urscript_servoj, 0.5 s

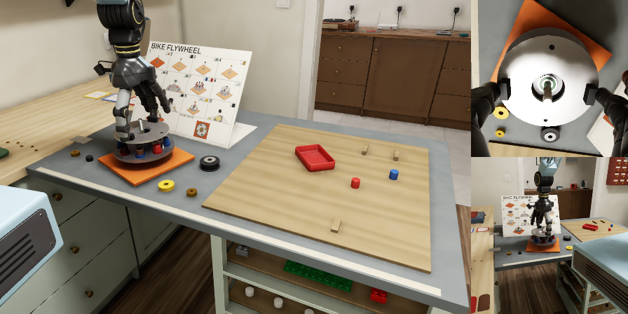R joints -8 35 -1 110 2 34 6, 682 83 124, 2 1 -100, 100 0 2, 128, tips 0 -78 176, 30 101 174, 0 73 179, -30 103 172. Torso joints 549. Camera -69 -413 474, 84 25 -48, 28 -96 -2
servoj([-0.1469, 0.6110, -0.0213, 1.9166, 0.0301, 0.5958, 0.1079])
rq_move(41)
set_thumb([0.000, -0.078, 0.176])
set_index([0.030, 0.101, 0.174])
set_middle([0.000, 0.073, 0.179])
set_ring([-0.030, 0.103, 0.172])
set_torso([0.549])

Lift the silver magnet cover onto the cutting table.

servoj([-0.1851, 0.5401, -0.0245, 1.8535, 0.0244, 0.7312, 0.1490])
rq_move(66)
set_thumb([0.000, -0.059, 0.179])
set_index([0.030, 0.097, 0.176])
set_middle([0.000, 0.044, 0.180])
set_ring([-0.030, 0.096, 0.176])
